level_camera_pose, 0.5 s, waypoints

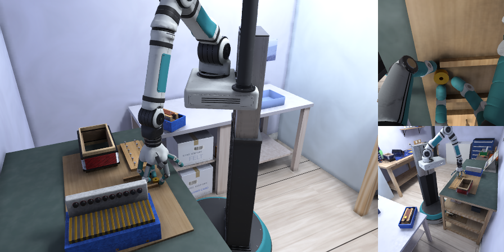R -127 636 855, 0 100 0, -82 0 57, 35, tips 0 -25 147, 112 -36 130, 15 21 147, -15 21 147, -110 -35 130. Base. Camera 1510, 0 44 90, 100 1 0
R468659464500600500418500557035t500500500i500500500m500500500r500500500l500500500 B500500500

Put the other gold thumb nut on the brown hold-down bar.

R468659464500600500418500557007t500509500m494492501r505492501l498500499
